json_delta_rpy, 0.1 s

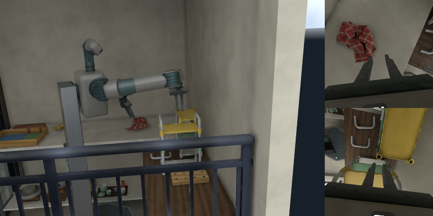R 628 -184 392, 6 -1 -100, 94 -34 6, 22. L 438 383 226, 38 10 -92, 22 -97 -2, 43. Base. Camera -284 -1939 972, 39 88 -27, 91 -41 -5

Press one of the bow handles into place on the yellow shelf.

{"right": {"position": {"x": -4.9, "y": -11.1, "z": 2.8}}, "left": {"position": {"x": 0.1, "y": -23.6, "z": -6.4}, "rotation": {"roll": 0.0, "pitch": 0.2, "yaw": -1.6}}}
